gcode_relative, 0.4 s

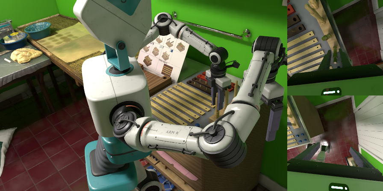R 439 -300 318, 0 0 -100, 0 -100 0, 128. L 495 77 113, 0 0 -100, 15 -99 0, 33. Base. Camera 1 -882 923, 13 82 -56, 96 -24 -13

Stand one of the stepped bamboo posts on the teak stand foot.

T2 G91 G1 X-0.4 Y0.1 Z-1.0 A0.0 B0.1 C0.5 S0.4
